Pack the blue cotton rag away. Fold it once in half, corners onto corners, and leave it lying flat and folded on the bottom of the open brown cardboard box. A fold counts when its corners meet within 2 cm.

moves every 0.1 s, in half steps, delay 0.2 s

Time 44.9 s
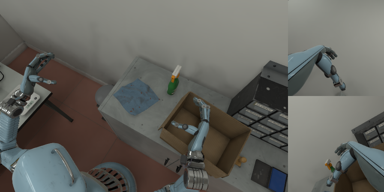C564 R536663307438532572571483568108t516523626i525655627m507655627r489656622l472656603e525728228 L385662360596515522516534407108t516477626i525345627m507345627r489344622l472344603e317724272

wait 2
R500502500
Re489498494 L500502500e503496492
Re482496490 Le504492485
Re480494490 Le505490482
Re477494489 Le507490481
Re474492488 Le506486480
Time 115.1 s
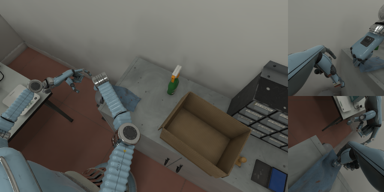C564 R438727364559580511423550540000t518580626i518595628m507571580r491562564l479561556e475668282 L401716373558578478449514415064t516471626i516351627m507431582r490437572l479440563e323690285

Rr499501498
Rr500502498l500501498
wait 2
Rr499502499
hold
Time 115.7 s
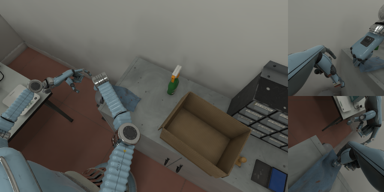C564 R438727364559580511423550540000t518580626i518595628m507571580r490564558l478562551e475668282 L401716373558578478449514415064t516471626i516351627m507431582r490437572l479440563e323690285

hold
Rm500499496
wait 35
R501474497
R506446495502498499500
R519430489506496499500
R534426482508496498500m501499496
R544420475510496498500e571478483
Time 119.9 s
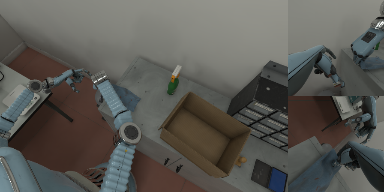C564 R439721364559580512423550539000t518580626i519595628m506571580r490565558l478562551e478666282 L401716373559578478449514415064t516471626i516351627m507431582r490437572l479440563e323690285

R549416473513496499500e574474479
R549414477512496497500
R548410485510496498500
R542406492508498498500
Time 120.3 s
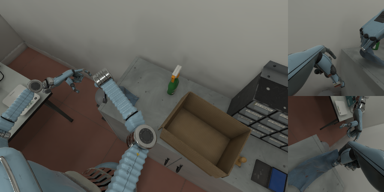C564 R448703359559578522422548541000t518580626i519595628m507571580r490565558l478562551e493661278 L401716373559578478449514415064t516471626i516351627m507431582r490437572l479440563e323691285

R540404497505500497500
R540400501505500497500
R539398504505500497500
R537400505505500497500
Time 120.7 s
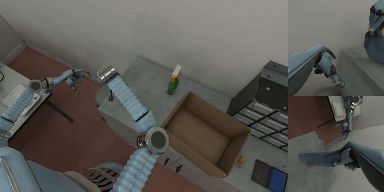C564 R457683358560575528422546543000t518580626i519595628m507571580r490565558l478562551e502653276 L401716373559578478449514415064t516471626i516351627m507431582r490437572l479440563e323691285

R537400503505500497500
R537398503506500499500
R539398504506500499500
R538402502505502497500
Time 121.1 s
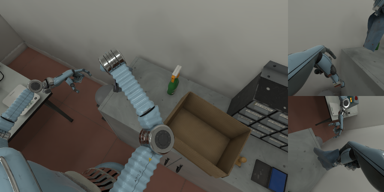C564 R465663359560573532422545544000t518580626i519595628m507571580r490565558l478562551e504640275 L401716373559578478449514415064t516471626i516351627m507431582r490437572l479440563e323691284

R540408497505502497500
R546420490
R556434479504500498500
R565452468504502498500
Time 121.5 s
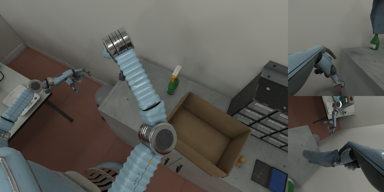C564 R474638359561571535423543547000t518580626i519595628m507571580r490565558l478562551e504628274 L401716373559578478449514415064t516471626i516351627m507431582r490437572l479440563e323691284

R572468456504502498500
R579482446502502499500
R584492439500502500500
R587498436499504498500
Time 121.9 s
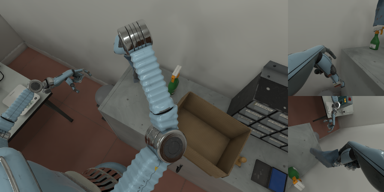C564 R488627353562569537423543548000t518580626i519595628m507571580r490565558l478562551e511623269 L401716373559578478449514415064t516471626i516351627m507431582r490437572l479440563e323691285

R586498434
R586498434e547508439
R585498437500502500500e544506433
R587498436500504500500e538506439
